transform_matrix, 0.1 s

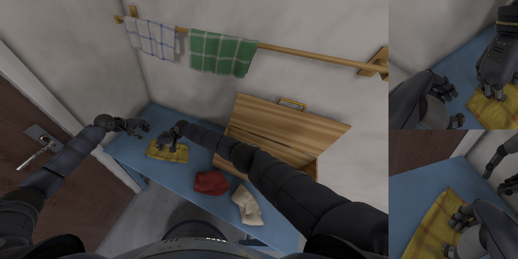R 536 154 16, 0 -1 -100, 20 98 -1, 31, tips 15 24 124, 21 70 126, 4 69 125, -13 70 122, -28 74 110. L 575 262 103, 0 -10 -99, -89 45 -5, 30, tips 15 -24 124, 21 -69 125, 4 -69 125, -13 -70 122, -28 -71 109. Base. Head 0 52. Camera 125 0 719, 61 0 -79, 0 -100 0
right matrix: -0.980 0.201 -0.001 0.536 0.201 0.980 -0.012 0.154 -0.001 -0.012 -1.000 0.016; gripper: 0.031; thumb: 0.015 0.024 0.124; index: 0.021 0.070 0.126; middle: 0.004 0.069 0.125; ring: -0.013 0.070 0.122; little: -0.028 0.074 0.110
left matrix: -0.453 -0.892 0.002 0.575 -0.887 0.450 -0.101 0.262 0.089 -0.048 -0.995 0.103; gripper: 0.030; thumb: 0.015 -0.024 0.124; index: 0.021 -0.069 0.125; middle: 0.004 -0.069 0.125; ring: -0.013 -0.070 0.122; little: -0.028 -0.071 0.109
base: 0.000 0.000 0.000
head: 0.000 0.909

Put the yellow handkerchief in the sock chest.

right matrix: -0.980 0.201 -0.003 0.536 0.201 0.979 -0.017 0.153 -0.001 -0.017 -1.000 0.013; gripper: 0.022; thumb: 0.016 0.033 0.122; index: 0.021 0.065 0.124; middle: 0.004 0.068 0.124; ring: -0.013 0.066 0.122; little: -0.028 0.068 0.110
left matrix: -0.453 -0.892 0.002 0.576 -0.887 0.450 -0.101 0.261 0.089 -0.047 -0.995 0.103
